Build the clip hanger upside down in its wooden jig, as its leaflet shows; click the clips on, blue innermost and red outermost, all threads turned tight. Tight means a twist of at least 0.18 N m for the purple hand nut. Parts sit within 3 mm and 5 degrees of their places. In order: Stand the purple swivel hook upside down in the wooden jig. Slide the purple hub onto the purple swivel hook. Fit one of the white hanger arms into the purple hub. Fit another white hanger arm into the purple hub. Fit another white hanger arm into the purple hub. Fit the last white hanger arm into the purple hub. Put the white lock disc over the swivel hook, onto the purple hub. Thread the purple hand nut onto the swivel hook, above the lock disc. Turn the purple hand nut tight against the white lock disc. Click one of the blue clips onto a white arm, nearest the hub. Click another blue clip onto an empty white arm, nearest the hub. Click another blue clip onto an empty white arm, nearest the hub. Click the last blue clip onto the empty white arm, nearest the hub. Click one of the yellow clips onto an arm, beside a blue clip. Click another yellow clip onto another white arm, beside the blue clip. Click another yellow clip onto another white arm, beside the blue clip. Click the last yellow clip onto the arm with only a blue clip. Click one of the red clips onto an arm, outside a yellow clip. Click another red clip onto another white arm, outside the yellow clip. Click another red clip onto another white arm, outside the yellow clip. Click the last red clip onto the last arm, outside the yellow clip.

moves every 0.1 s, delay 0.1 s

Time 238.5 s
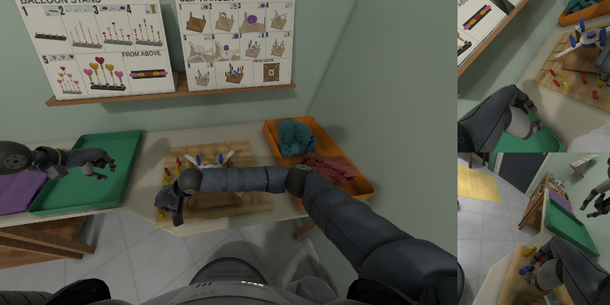C549 R447646300500600499400500504008t515530625i515563626m506543574r490540567l479539560e551598304 L394615321500600500464500407008t515469624i516437626m506456574r490460566l478461560e362555223 E500549

Rt500506500i500494500
Rt500506500i500495500
Rt500504499i500496499r500500499
Rt501509496i502491496m500500498r500500497l500501498
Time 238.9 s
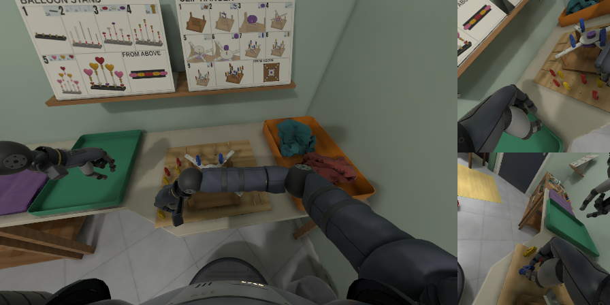C549 R447646300500600500400500504000t515536625i516559626m506543574r490540567l479539560e551598304 L394615321500600500464500407008t515469624i516437626m506456574r490460566l478461560e362555223 E500549

Rt501514494i502487494m500500497l501500497
Ri502487495m500500497r500500497l501500497
R500497500m500500497r500500497l501501497
R500488499m500500497r500500497l501500497
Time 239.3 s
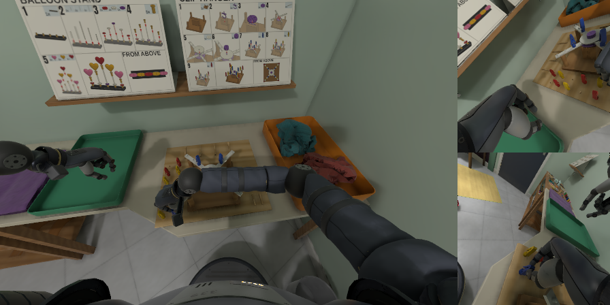C549 R447646300500600500400500504000t515537624i516557625m506543572r490540563l479539557e551598304 L394615320500600500464500407008t515469624i516437626m506456574r490460566l478461560e362555223 E500549

R500476499m500500497r500500497l500500498
R500463500m500500497r500500497l500500498
R501454501e499475513
R505448502500502500500m500500497r500501498l500501498
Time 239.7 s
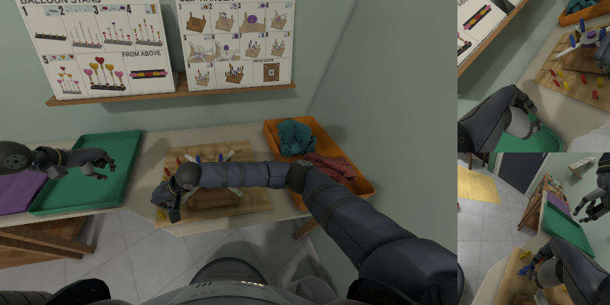C549 R447636300500600500400500504000t515537624i516558625m506544568r490540560l479539554e551594306 L394615320500600500464500407008t515469624i516437626m506456574r490460566l478461560e362555223 E500549

R513450506500506500500
R527460513500511500500m500500497r499501498l500501498 L501499500
R540472520500516500500
R548485524500520500500
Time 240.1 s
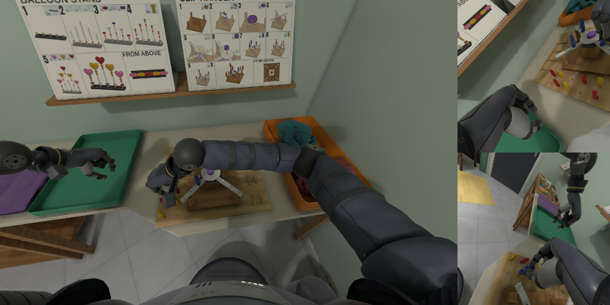C549 R451617302500600500401500510000t515537624i516558625m506544566r491541558l479540552e556584311 L394615321500600500464500407008t515469624i516437626m506456574r490460566l478461560e362555223 E500549

R550495526500522500500m500501498r500502499l500501499
R551499525499522499500
R551498525500521499500
R550498525500521499500
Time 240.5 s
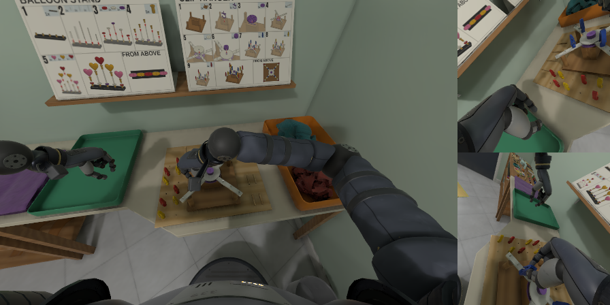C549 R474611314499600500410499544000t515537624i516558625m506545563r490542556l478542551e575583309 L394614321500600500464500407008t515469624i516437626m506456574r490460566l478461560e362555223 E500549

R544502523500519500500e536497487
R530512515500513500500
R516516508500507499500
R505510503
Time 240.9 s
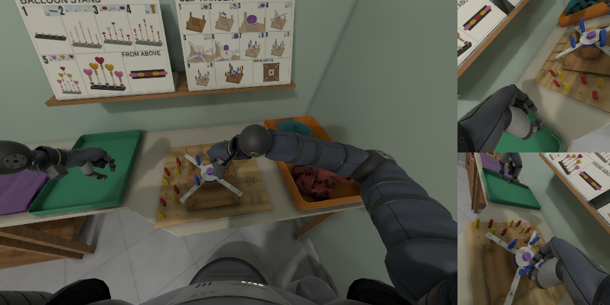C549 R492613324499600500425499566000t515537624i516558625m506545563r490543556l478542551e590583303 L394614321500600500464500407008t515469624i516437626m506456574r490460566l478461560e362555223 E500549

hold
hold
hold
R501501500
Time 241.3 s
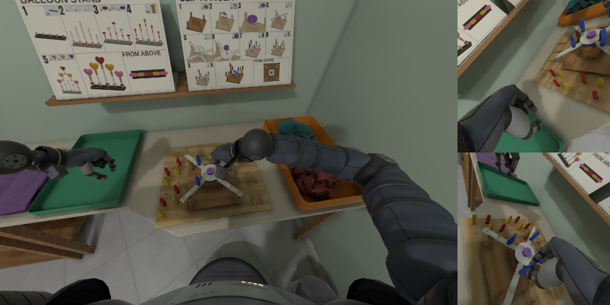C549 R494616324500600500426500568000t515537624i516558625m506545563r490543556l478542551e591584302 L394614321500600500464500407008t515469624i516437626m506456574r490460566l478461560e362555223 E500549

R501503500501500501500
R501505499501501502500
R501506499501501503500
R501506499501500502500
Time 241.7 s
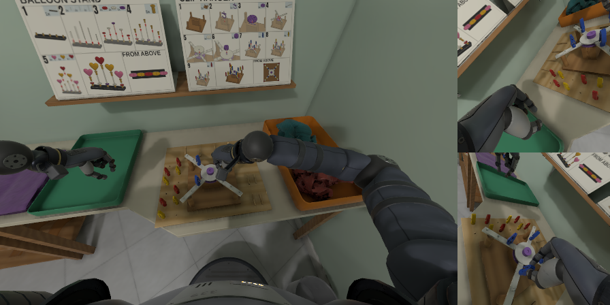C549 R494617324499600501427498568000t515537624i516558625m506545563r490543556l478542551e592585302 L394614321500600500464500407008t515469624i516437626m506456574r490460566l478461560e362555223 E500549

R501506500
R500506500
R500506500
R500504500
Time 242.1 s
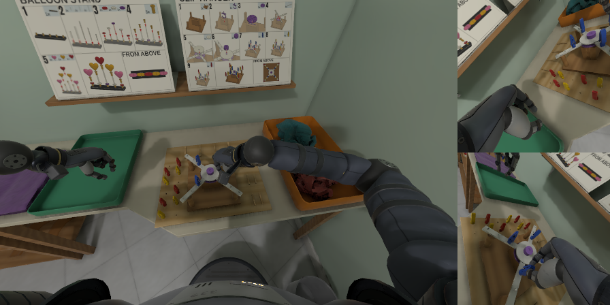C549 R494619324497600502427497568000t515537624i516558625m506545563r490543556l478542551e593587300 L394614321500600500464500407008t515469624i516437626m506456574r490460566l478461560e362555223 E500549

hold
hold
hold
R500503500
R500505500
